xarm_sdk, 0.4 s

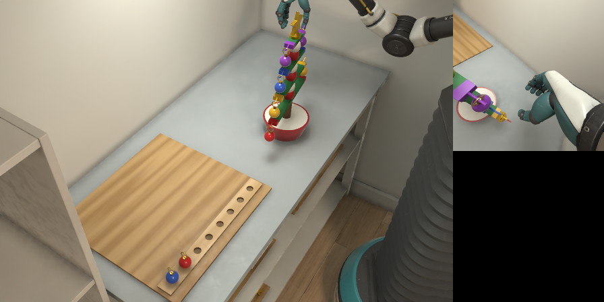R 568 -382 317, -8 20 -98, 97 -20 -12, 49, tips 15 15 124, 22 79 126, 4 78 126, -13 79 121, -28 81 110. Base. Camera 559 980 1074, 12 -70 -70, -99 -16 0
arm.set_servo_cartesian([568.1, -381.5, 316.7, -173.1, -10.3, 77.0])
arm.set_gripper_position(435)
arm.move_thumb(14.9, 14.6, 124.4)
arm.move_index(21.5, 79.0, 125.9)
arm.move_middle(3.9, 78.4, 125.6)
arm.move_ring(-12.5, 79.1, 121.5)
arm.move_little(-27.6, 80.9, 109.6)
base.move(0.0, 0.0, 0.0)

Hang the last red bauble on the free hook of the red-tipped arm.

arm.set_servo_cartesian([584.9, -362.6, 341.1, -172.4, -6.6, 72.6])
arm.set_gripper_position(439)
arm.move_thumb(15.1, 14.2, 124.4)
arm.move_middle(4.0, 79.0, 125.8)
arm.move_ring(-12.5, 79.3, 121.5)
arm.move_little(-27.5, 81.1, 109.5)
